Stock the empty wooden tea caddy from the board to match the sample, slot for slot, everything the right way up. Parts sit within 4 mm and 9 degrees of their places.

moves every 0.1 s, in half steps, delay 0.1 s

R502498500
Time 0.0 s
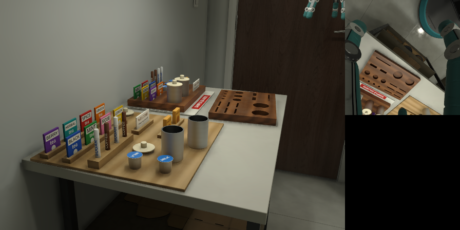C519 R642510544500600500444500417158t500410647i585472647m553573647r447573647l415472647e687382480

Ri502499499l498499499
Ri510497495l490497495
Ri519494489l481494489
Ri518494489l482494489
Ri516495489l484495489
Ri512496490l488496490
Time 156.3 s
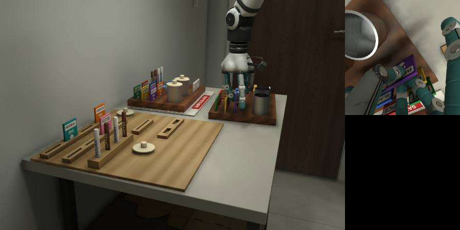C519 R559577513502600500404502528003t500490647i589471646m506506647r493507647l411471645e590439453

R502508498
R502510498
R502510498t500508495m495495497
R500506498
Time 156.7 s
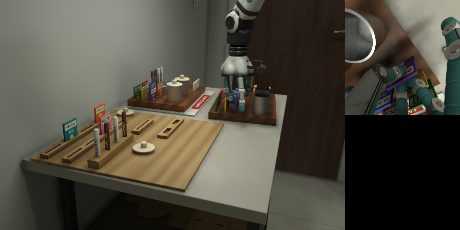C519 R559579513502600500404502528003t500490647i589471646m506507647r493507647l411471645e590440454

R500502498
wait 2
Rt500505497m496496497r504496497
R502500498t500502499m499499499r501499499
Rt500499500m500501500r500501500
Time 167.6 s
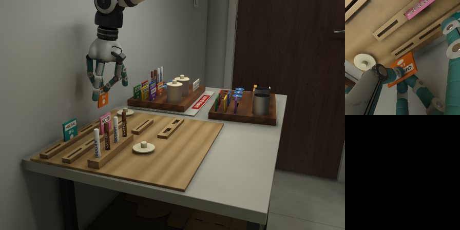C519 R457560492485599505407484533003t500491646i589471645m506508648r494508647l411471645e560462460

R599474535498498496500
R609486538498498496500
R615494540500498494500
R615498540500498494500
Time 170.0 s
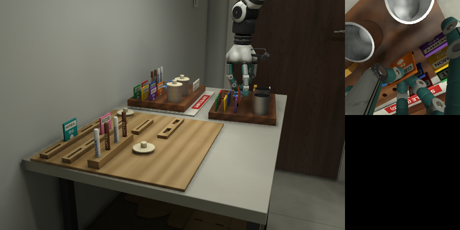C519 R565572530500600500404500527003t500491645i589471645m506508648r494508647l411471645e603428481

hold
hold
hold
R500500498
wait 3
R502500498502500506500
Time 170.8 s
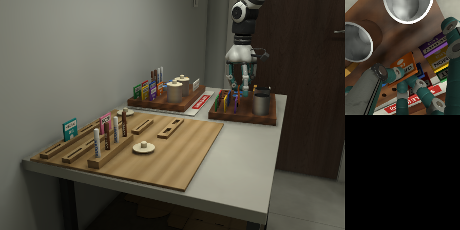C519 R565572530500600500404500527003t500491645i589471645m506508648r494508647l411471645e603429481

R502502498507502516500
R502506500509502517500
R502508498
R502510498
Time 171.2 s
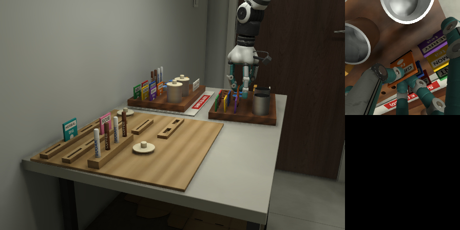C519 R565573530491599504404490527003t500491645i589471645m506508648r494508647l411471645e605427480

R502510500
R502510500
R502508500
R502508498
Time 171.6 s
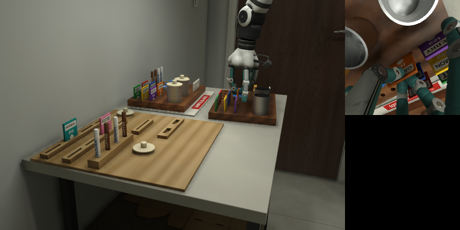C519 R565576530491599504404490527003t500491645i589471645m506508648r494508647l411471645e604429482

R502510498
R502510498
hold
hold
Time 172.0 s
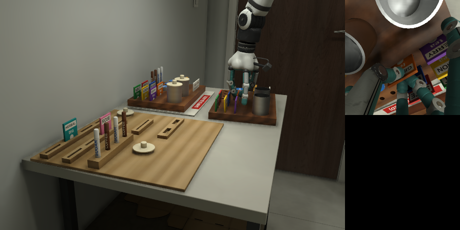C519 R565578530491599504404490527003t500491645i589471645m506508648r494508647l411471645e603430483

Rr506495496
R502500500t500503499m498498499r503497498
Rt500499500m500500499r499500500
Rm500501500
Rm500501500r499501500
Rt500499500m501501500
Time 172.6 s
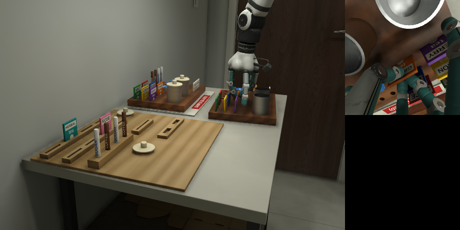C519 R565578530491599504404490527006t500490646i589471645m507509648r493509648l411471645e603430483

R502494500t500498500m501501500r499501500
R502476500t500496500m502503500r498503500
R502460498
R502470498i511497494m502503499r499502499l489496493
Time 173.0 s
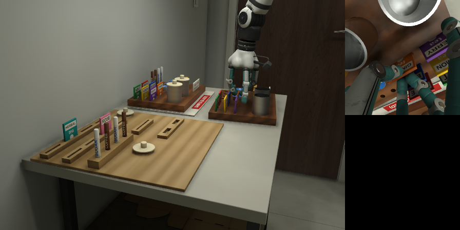C519 R565574530491599504404490527012t500486646i589471645m509511648r491511647l411471645e605427480

Ri513496492m501501499l484495490
Rt500500501i517495490m500501499l482494489
Ri514495490l486495490
Rt500500501i511496492m499500500l491497493
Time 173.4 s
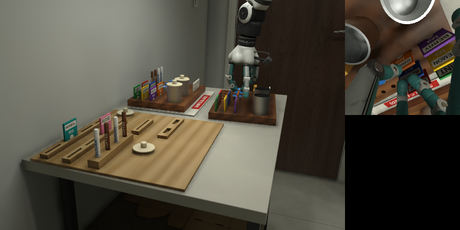C519 R565572530491599504404490527014t500486646i606466635m509512647r491512646l393465634e605427480

Ri507498494l494498495
R498492494t500497500m501502500r499503500
R487478485t500493500m504505500r497505500
R470468468500502500500t500493500i502499498r496506500
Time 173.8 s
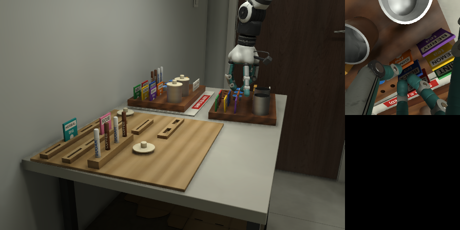C519 R563570529491599504404490527017t500483647i611464631m510514647r490514646l388463630e605426478

R448468446m503504500
R428472427498504498500
R420480416498506498500i501500499
R415484414498506498500
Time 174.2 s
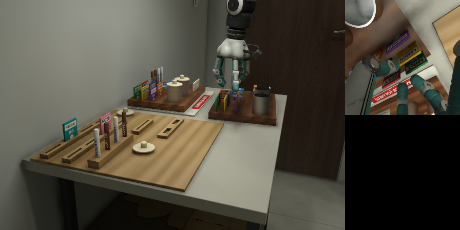C519 R549565514492600504405491531027t500478647i613463629m513517647r487518646l388463630e601423469

R413488412498504498500
R413492412498506498500
R415494412498506498500
R413496414498506498500
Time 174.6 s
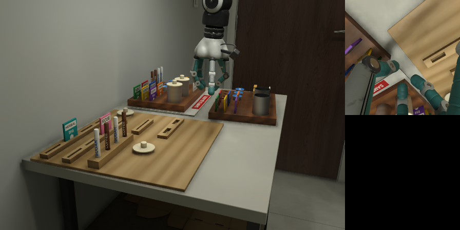C519 R529563495495600504406494535027t500478647i613464629m513518647r487518646l388463630e592424460

R413498414498508498500
R413498414498508500500
R415498414496506500500
R415498414496506498500
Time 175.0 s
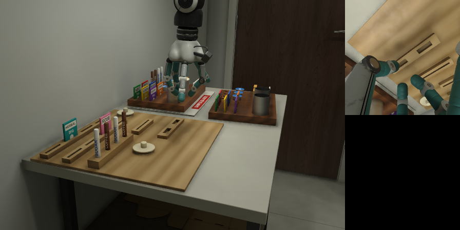C519 R510563475497600503408496540028t500478647i613464629m513518647r487518646l388463630e582429452

R413498414498508498500
R413498414498508498500
R413498414498506498500
R413498414498506500500
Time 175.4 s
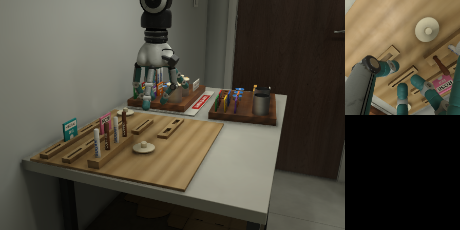C519 R490563456499600502411499545028t500478647i613464629m513518647r487518646l388463630e571438444

R415498414496506500500
R422498420
R431500431498502500500
R446500446
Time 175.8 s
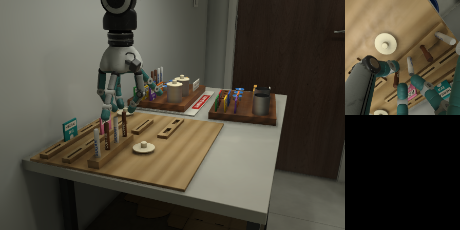C519 R472563438500600500412500548028t500478647i613464629m513518647r487518646l388463630e562451436

R465504464498502500500
R480504479
hold
R500498498500500502500
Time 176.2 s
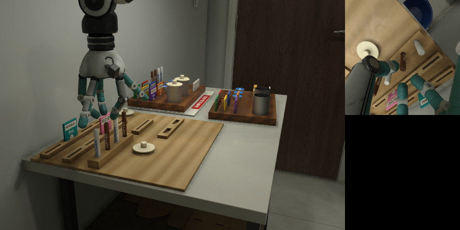C519 R466564432501600500413501549028t500478647i613464629m513518647r487518646l388463630e558457434

hold
hold
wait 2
R504496504
hold
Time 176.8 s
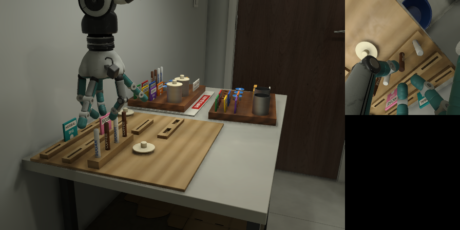C519 R466564433500600500413500549028t500478647i613464629m513518647r487518646l388463630e558457434

hold
hold
R502522502t500503500m498498500r501498500
R502544502t500505500m497496500r503496500
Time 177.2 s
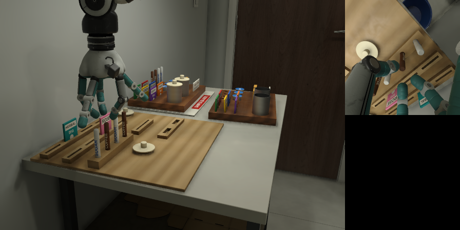C519 R466566433500600500413500549027t500479647i613464629m513517647r487518646l388463630e558458434

R502540502t500505500
R502522502t500505500m497496500r503496500
Rt500505500m497496500r503496500
Rt500505500m497496500r503496500
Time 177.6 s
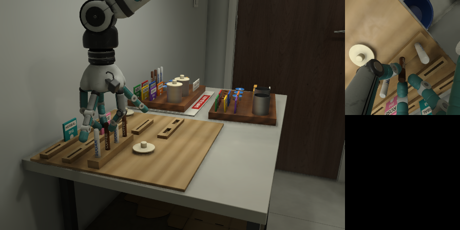C519 R466572433500600500413500549015t500485647i613464629m509513647r490514647l388463630e556461434

Rt500505500m497495500r503496500
R502498500t500505500m497495500r503496500
Rt500501500m499499500r503496500
Rt500503498m498497498r501498498
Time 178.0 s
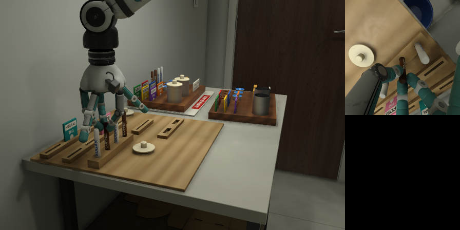C519 R466572433500600500413500549009t500488648i613464629m507510648r492510648l388463630e556461434

Rt500506496i497501503m496495496r503496497l501501501
Rt500509495i494502505m495494496r503496496l505502504
Rt500507496m496495497l507502506
Ri494502505l506502505
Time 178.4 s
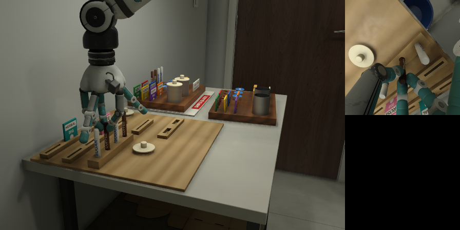C519 R466572433500600500413500549007t500489647i608465633m507510647r492510647l394466635e556461434

Rt500506497i494502505m497495497l503501502
Ri494502505
R504494502i494502504
R504474502
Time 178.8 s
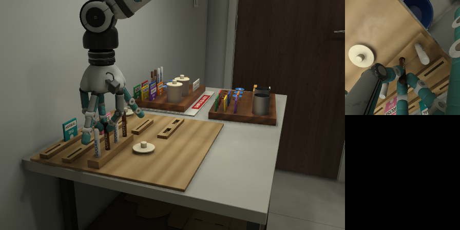C519 R466572433500600500413500549008t500489647i602467638m507510647r492510646l401468641e557461434

R502450502
R504420504i496501503l497499497
R511400511i495502503
R522392528
